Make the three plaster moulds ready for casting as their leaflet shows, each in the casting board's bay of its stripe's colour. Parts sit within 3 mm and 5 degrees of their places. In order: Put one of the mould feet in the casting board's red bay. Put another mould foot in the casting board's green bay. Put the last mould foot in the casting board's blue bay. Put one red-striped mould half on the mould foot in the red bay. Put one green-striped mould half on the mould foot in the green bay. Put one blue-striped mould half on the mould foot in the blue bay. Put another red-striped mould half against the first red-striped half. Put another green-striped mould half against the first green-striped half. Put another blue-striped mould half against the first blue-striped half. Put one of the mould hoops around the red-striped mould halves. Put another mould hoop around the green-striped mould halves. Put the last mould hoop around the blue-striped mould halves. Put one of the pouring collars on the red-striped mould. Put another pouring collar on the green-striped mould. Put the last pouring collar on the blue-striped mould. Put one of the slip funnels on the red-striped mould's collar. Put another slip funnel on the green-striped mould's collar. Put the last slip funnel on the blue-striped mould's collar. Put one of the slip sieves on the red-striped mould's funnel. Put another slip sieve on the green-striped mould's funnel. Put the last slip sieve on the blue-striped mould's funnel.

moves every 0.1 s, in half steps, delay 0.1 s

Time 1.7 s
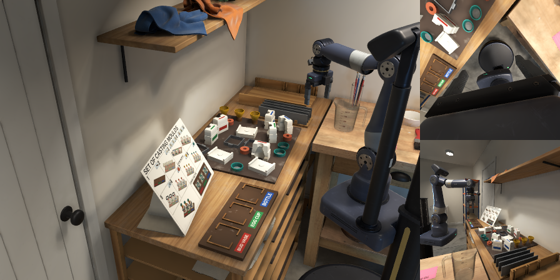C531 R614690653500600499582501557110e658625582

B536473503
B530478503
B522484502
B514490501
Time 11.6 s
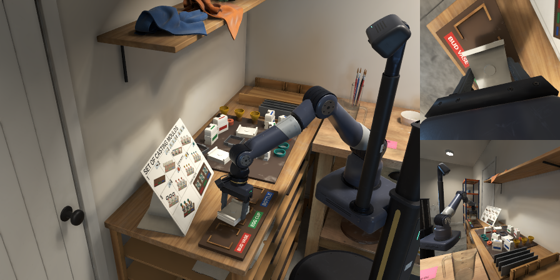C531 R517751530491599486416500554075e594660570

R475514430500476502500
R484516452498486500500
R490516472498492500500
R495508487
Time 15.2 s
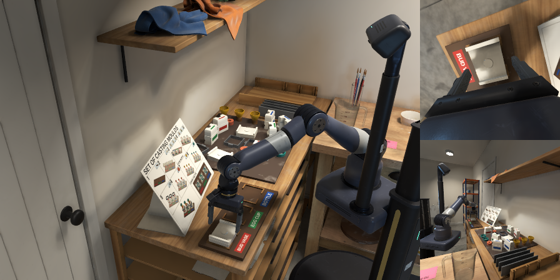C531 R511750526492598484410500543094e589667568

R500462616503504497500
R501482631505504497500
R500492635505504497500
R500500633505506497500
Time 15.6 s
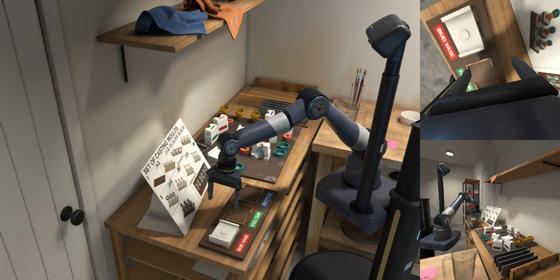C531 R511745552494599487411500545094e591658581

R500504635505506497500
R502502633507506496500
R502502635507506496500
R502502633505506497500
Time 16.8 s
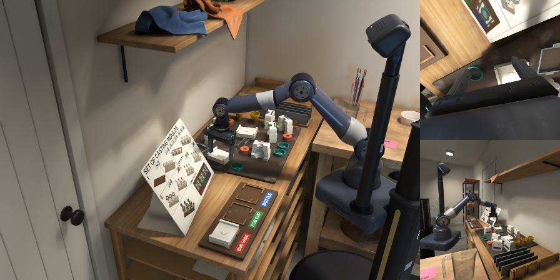C531 R511748639500600498417501556094e588662618

R502514587504502499500
R501516563
R502516538
R502510518
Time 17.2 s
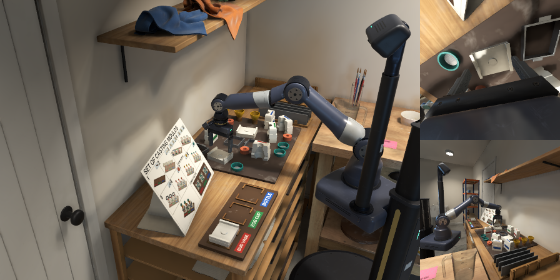C531 R511752653500600500418501557094e586667625

hold
hold
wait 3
R503496497
hold
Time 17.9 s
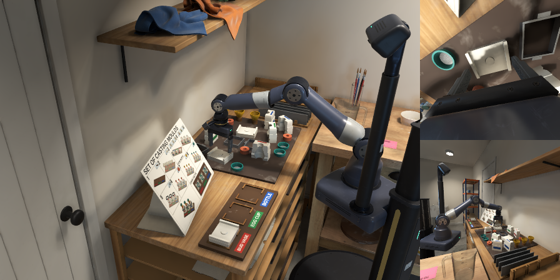C531 R511752654500600500418500557094e586667626

hold
hold
R502510498500502500516
R500522498
R500522498
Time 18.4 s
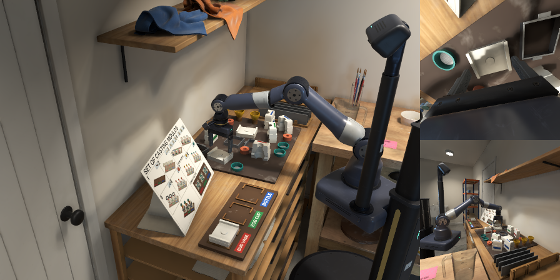C531 R511754653500600500418500558099e585669626

R502514500
R504522499
R504532499
R502526500
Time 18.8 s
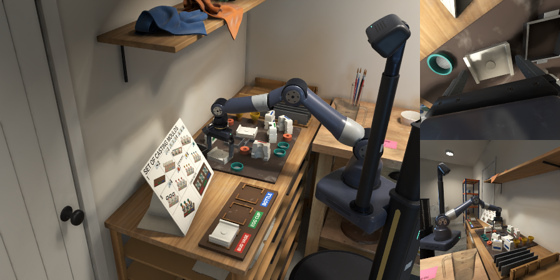C531 R511759653500600500418500558110e584671626

R502512500
hold
hold
hold
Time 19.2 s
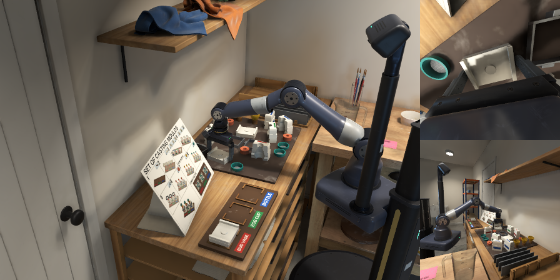C531 R511762653500600500418500558110e584671626

R502498500500498500460
R502498500500498500460
R504498499500500500460
R504498499500500502460
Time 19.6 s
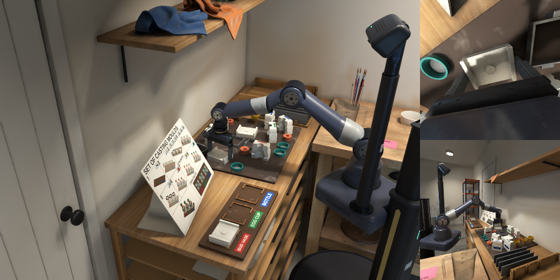C531 R511762653501600500418500557098e584671626

R502498500500500502490
R502498500500500500490
R502498500500500500490
hold
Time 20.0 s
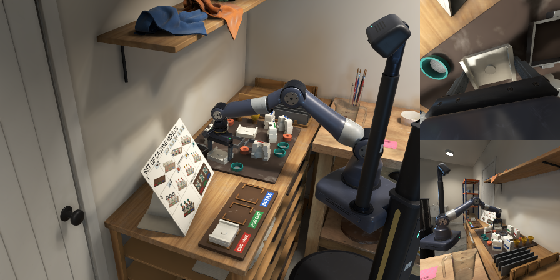C531 R511762653500600500418500557098e584671626

hold
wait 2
R503478495500502500500
R505458487500504500500
R508440459500510502500
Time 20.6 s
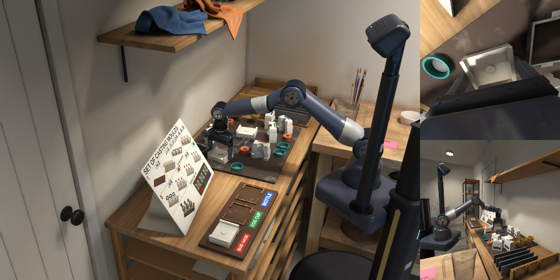C531 R511758652500600500419500558098e585669625

R513436428500520500500
R517444398500532500500
R520462383500540500500
R520478375498546500500
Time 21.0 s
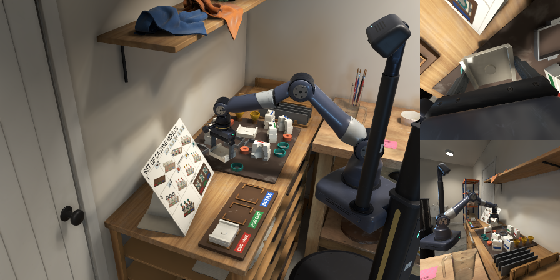C531 R514747632500600501434500575098e590658614

R520488373498550500500
R518496375498554500500
R519500377498558500500
R519504388498558498500
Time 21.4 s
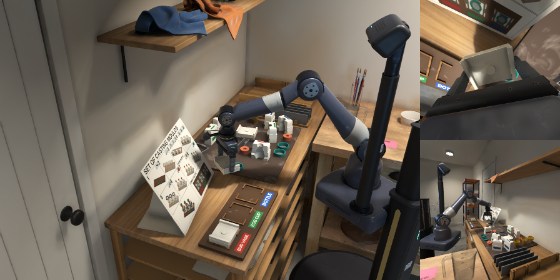C531 R518747602500600500474500596098e594652601

R520504391498558498500
R520508383500558500500
R518508375500554500500
R520512375498550500500
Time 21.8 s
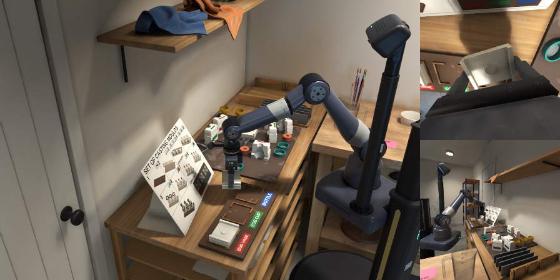C531 R521749579501600500511500599098e595652590

R519514379498544500500
R518516394498536500500
R515516415498526500500
R510518443498516500500
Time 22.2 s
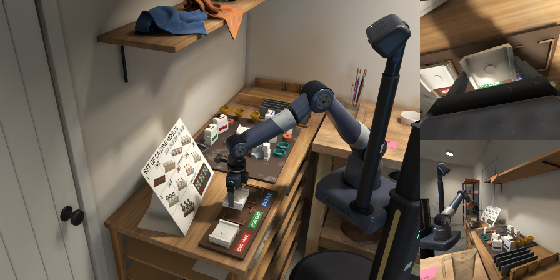C531 R524753556501600500537500593098e595655579

R507516464498510500500
R503508485
hold
R502498502500500500500
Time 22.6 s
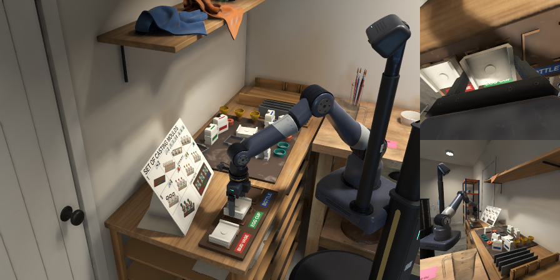C531 R525755551501600499542501591098e594656576

hold
R502500502
R503506503
R505514505502500498500
R505514503
R502512502
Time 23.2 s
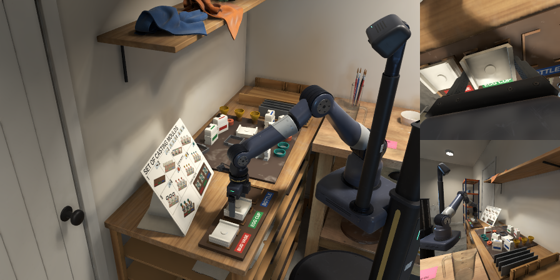C531 R525758552502600500542499591098e593657576

R502516502
R502520502
R502512500
hold
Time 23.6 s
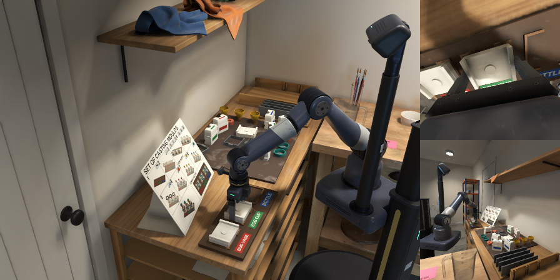C531 R525761552502600500542499591098e592659576

hold
R502502500500500500512
hold
hold
hold
